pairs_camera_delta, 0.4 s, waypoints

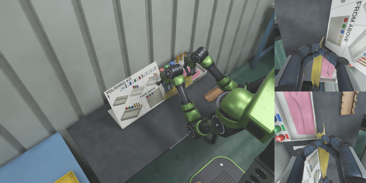R 350 -123 1670, 8 62 78, 60 60 -53, 0, tips 0 -3 143, 12 11 145, -12 3 145. L 189 -18 1603, 8 62 78, -60 -60 53, 0, tips 0 3 143, 12 -10 144, -12 -8 146. Base. Camera 2321, -8 -61 -78

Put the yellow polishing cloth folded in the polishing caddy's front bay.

R: position x=+0 y=+0 z=+0 rotation rx=+0.0 ry=+0.1 rz=+0.0 thumb thumb_x=+0 thumb_y=+9 thumb_z=-4 index index_x=+0 index_y=-7 index_z=-3 middle middle_x=+0 middle_y=-8 middle_z=-4 | L: position x=+0 y=+0 z=+0 rotation rx=+0.0 ry=+0.0 rz=+0.0 thumb thumb_x=+0 thumb_y=-9 thumb_z=-5 index index_x=+0 index_y=+3 index_z=-1 middle middle_x=+0 middle_y=+12 middle_z=-5 | base forward=+5 left=-99 turn_left=+0.4
